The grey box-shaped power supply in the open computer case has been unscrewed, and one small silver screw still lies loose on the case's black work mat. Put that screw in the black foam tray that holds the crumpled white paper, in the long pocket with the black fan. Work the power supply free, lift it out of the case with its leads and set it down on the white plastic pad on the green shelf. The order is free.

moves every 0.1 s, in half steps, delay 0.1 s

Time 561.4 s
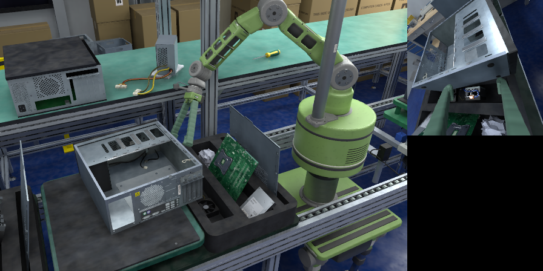C532 R473723581473578443451540578140e567594630

R479500472500502500500
R481500462500506500500
R485502455500506500500
R479502445499508502500
R477502440502508501500
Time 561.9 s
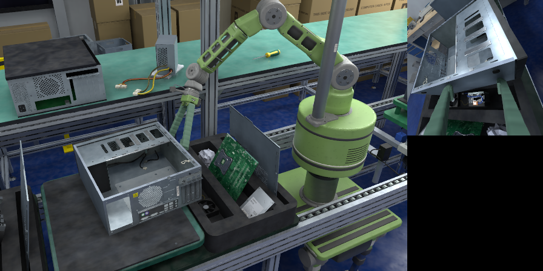C532 R469722573471577444454540579140e566596624

R479502439502510501500
R480502441500510500500
R478502444502510501500
R478502444502510501500
R474504441502510501500
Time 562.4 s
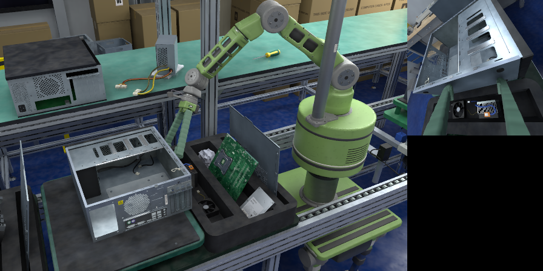C532 R465722559467577446459540582140e566598616

R476504444501510498500
R475504446501510498500
R476504450502510499500
R480502459502510499500
R483502471
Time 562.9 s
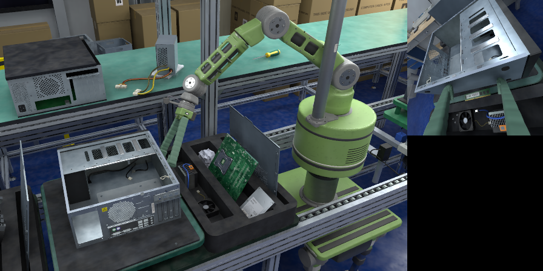C532 R460722546463577448465540585140e565601609

hold
hold
R491502496
hold
hold
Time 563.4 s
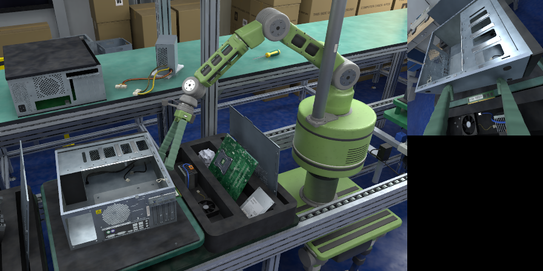C532 R460722544463578449466540585140e565602608

R488502491500504500500
R484502483500506500500
R476502473502508501500
R470502463502508501500
R470502459501510498500
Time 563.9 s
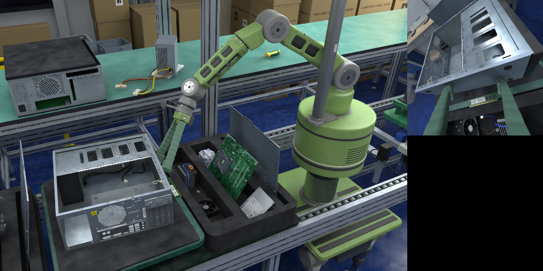C532 R457722539461577450468540586140e564604605

R470504459501510498500
R470504459502512501500
R471502461502510501500
R475502469500510500500
R481502478
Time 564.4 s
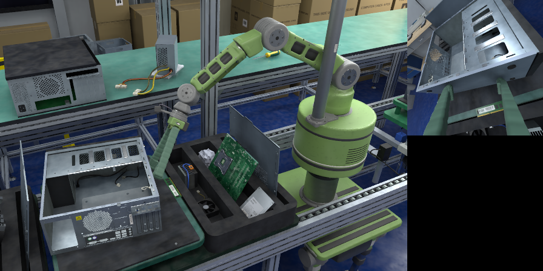C532 R451722530459577452473540588140e563609599

hold
R489502495
hold
hold
R497498503
R506492510
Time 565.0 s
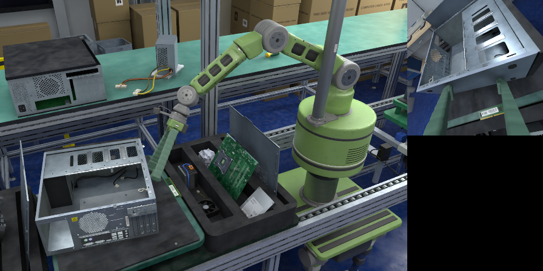C532 R451722528458577453474540588140e563610598

R524480527
R543470542500498500460
R554464556498492499460
R561464568496490499460
R566462578496490499500
